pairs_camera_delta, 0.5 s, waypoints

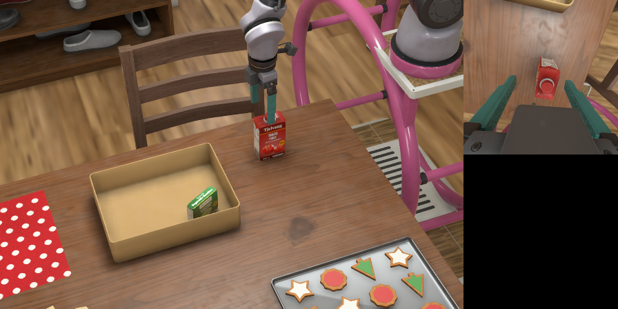R 78 -115 1938, 3 72 70, -43 -62 66, 80. Camera 1454, -3 -72 -70

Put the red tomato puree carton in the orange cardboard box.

position x=+20 y=-11 z=+26 rotation rx=+0.5 ry=+2.3 rz=+1.8
